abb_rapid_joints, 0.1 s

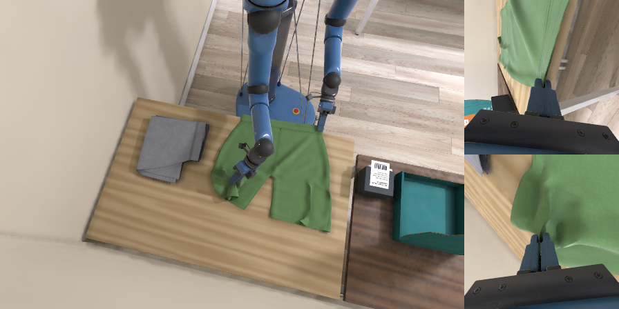R joints 29 2 108 -34 -85 -33, 410 -537 63, 6 -66 -75, 4 75 -66, 7. L joints -38 -22 111 11 -30 78, 391 -53 13, 62 -60 -50, -36 35 -86, 3. Torso joints 632. Base. Camera 679 -680 1280, -29 15 -94, 51 86 -2
T_ROB_R: MoveAbsJ [28.8,2.1,108.3,-33.5,-84.9,-32.7], vmax, fine, tool0;
T_ROB_R: g_MoveTo 7.3;
T_ROB_L: MoveAbsJ [-38.0,-21.6,111.2,10.5,-30.4,77.8], vmax, fine, tool0;
T_ROB_L: g_MoveTo 3.2;
Set_torso [631.9];
Set_base [0.0,0.0,0.0];

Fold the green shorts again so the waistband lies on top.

T_ROB_R: MoveAbsJ [29.5,3.5,106.9,-28.9,-88.1,-31.6], vmax, fine, tool0;
T_ROB_R: g_MoveTo 6.8;
T_ROB_L: MoveAbsJ [-37.9,-21.6,111.3,10.5,-30.5,77.8], vmax, fine, tool0;
T_ROB_L: g_MoveTo 3.1;
Set_base [-0.3,0.0,0.0];
